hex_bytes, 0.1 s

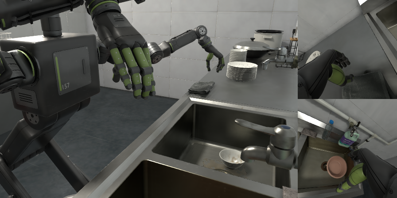R -37 140 459, 0 100 0, 61 0 -79, 96, tips 15 -12 123, 21 106 124, 4 106 125, -13 107 122, -28 104 102. L 364 322 1313, -6 100 2, -98 -7 19, 32, tips 15 -24 124, 21 -70 125, 4 -71 125, -12 -71 122, -28 -73 109. Camera 1248, 0 35 94, 100 1 0

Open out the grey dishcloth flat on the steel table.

8027FB7FD80080080000080080080080080080080080080080080080080080080081E84C84580A809728A5E800800800800800800800800800800800800800800800
